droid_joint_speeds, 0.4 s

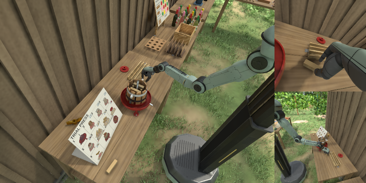R joints 32 24 62 7 -46 5, 676 -311 60, 13 12 -98, 80 -60 3, 18, tips 19 30 149, 20 82 150, 8 52 90, -13 49 79. Torso joints 784. Base. Camera 532 804 1158, 12 -65 -75, -96 -27 8

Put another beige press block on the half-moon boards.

[0.00, 0.05, -0.29, 0.04, 0.25, -0.06, 0.82, 0.000, 0.000, 0.000, 0.000, 0.000, 0.000, 0.000, 0.000, 0.000, 0.000, 0.000, 0.000, 0.000, 0.000, 0.000, 0.000]
